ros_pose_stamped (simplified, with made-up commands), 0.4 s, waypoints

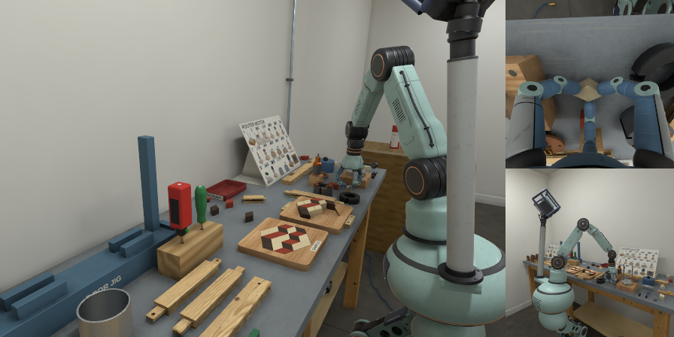R 247 -352 20, -1 0 -100, 54 84 0, 28, tips 0 -23 133, 18 10 132, -19 11 133. Base. Camera 21 1004 487, 44 -85 -29, -89 -46 2
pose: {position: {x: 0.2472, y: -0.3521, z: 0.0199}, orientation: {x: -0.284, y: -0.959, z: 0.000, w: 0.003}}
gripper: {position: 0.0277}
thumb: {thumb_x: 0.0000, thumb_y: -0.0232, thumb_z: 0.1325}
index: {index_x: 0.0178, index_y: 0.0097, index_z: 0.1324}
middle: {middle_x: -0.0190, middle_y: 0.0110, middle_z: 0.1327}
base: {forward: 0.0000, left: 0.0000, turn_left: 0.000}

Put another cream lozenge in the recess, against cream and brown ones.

pose: {position: {x: 0.2497, y: -0.3440, z: 0.0319}, orientation: {x: -0.284, y: -0.959, z: 0.000, w: 0.003}}
gripper: {position: 0.0126}
thumb: {thumb_x: 0.0000, thumb_y: -0.0208, thumb_z: 0.1313}
index: {index_x: 0.0151, index_y: 0.0089, index_z: 0.1304}
middle: {middle_x: -0.0151, middle_y: 0.0090, middle_z: 0.1301}
base: {forward: -0.0004, left: 0.0004, turn_left: 0.000}
